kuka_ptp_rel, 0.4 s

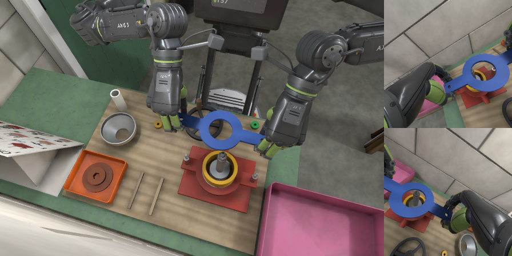R joints 78 29 -62 109 54 -95 71, 509 -57 272, -1 16 -99, 100 -1 -1, 25, tips 15 26 124, 24 66 125, 7 66 125, -10 43 56, -22 42 51. L joints 105 48 -95 112 70 -69 72, 513 143 267, -1 -16 -99, -100 0 1, 25, tips 15 -25 124, 23 -65 125, 7 -66 125, -10 -43 56, -22 -41 51. Torso joints 453. Base. Camera 778 65 787, -43 -15 -89, -27 96 -3

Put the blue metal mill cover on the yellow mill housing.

R: PTP_REL {A1 -1.61, A2 -4.08, A3 -2.24, A4 -8.49, A5 -3.88, A6 5.14, A7 -2.92}
R: GRIP(10.5)
L: PTP_REL {A1 -3.51, A2 -0.46, A3 -1.42, A4 -6.97, A5 -1.46, A6 5.19, A7 -5.25}
L: GRIP(10.5)
